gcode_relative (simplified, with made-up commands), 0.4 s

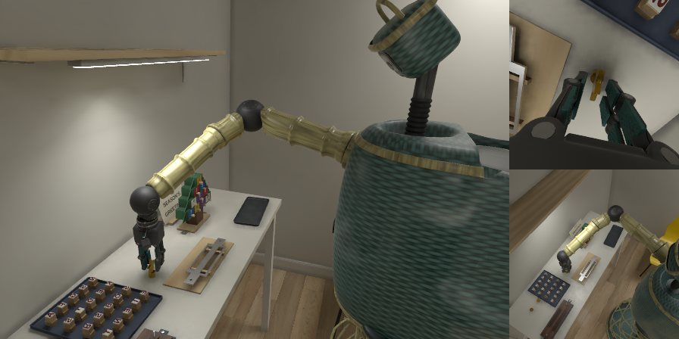R 753 92 46, 2 -8 -100, 97 26 0, 32. Base. Camera 106 847 722, 35 -87 -34, -92 -38 3

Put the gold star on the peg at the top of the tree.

G91 G1 X-0.7 Y-0.1 Z-1.8 A0.0 B0.0 C0.0 S0.4
